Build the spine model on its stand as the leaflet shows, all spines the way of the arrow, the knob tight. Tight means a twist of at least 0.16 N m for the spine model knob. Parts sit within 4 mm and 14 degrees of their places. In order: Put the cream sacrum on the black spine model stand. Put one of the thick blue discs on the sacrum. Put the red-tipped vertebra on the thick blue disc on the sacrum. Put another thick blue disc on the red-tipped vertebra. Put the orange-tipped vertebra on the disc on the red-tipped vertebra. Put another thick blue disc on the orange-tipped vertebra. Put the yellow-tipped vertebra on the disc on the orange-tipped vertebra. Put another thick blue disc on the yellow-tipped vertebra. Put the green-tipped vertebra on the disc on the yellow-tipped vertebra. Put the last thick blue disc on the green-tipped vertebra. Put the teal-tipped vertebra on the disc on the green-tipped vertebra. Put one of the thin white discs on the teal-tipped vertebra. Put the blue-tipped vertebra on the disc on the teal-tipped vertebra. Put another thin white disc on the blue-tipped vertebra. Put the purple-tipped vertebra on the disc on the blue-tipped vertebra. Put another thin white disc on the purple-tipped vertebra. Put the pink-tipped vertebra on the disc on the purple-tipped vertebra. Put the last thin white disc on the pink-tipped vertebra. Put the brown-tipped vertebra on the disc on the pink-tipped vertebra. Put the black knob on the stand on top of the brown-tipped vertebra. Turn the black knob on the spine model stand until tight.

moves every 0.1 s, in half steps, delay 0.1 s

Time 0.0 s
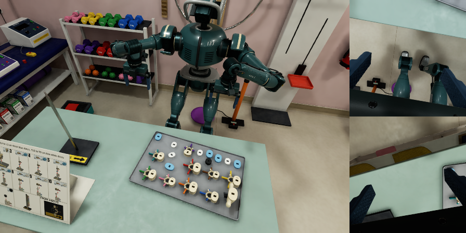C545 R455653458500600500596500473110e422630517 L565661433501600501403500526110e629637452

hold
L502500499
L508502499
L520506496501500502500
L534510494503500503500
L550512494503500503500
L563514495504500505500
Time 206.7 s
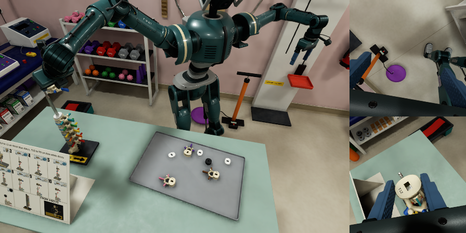C545 R389606394440570538554501584040e448553442 L683636503500600500413500451110e662591574

hold
R482500503
R464500507
R453502507
R455504506
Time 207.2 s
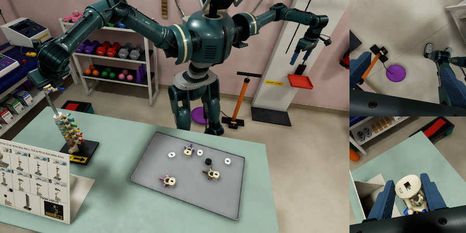C545 R382606395440571538554500584040e446556441 L683636503500600500413500451110e662591574

R471508504
R489512500
R498514501
R500514500
R500518500
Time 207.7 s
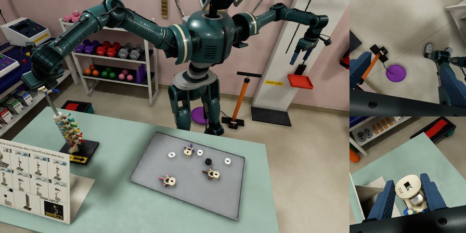C545 R379609395440570538554501584040e444558441 L684636503500600500413500451110e662591574

R502522499
R502526499
R500528500
R500530500
R500534500
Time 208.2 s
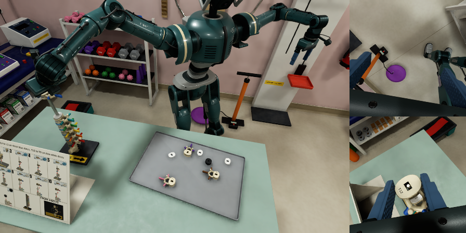C545 R379615395440571538554501584040e443560441 L684636503500600500413500451110e662591574

R500552500
R500574500
R500586500
R500584500e492532482
R500564500
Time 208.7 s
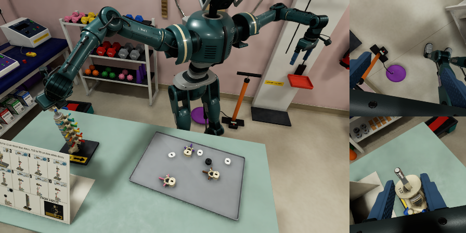C545 R378635395440570538554500584040e440568438 L683636503500600500413500451110e662592574

R500540500
R502518499
R500506500
hold
hold
R500504500500500500515
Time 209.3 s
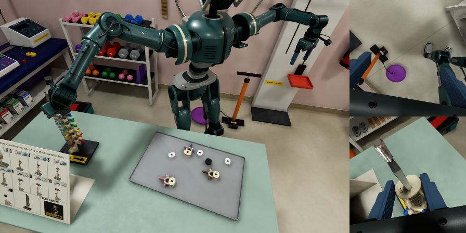C545 R379640395440570538554501584040e440570436 L684636503500600500413500451110e662592574

R500504500500500500514
hold
R500498500
hold
R505490496
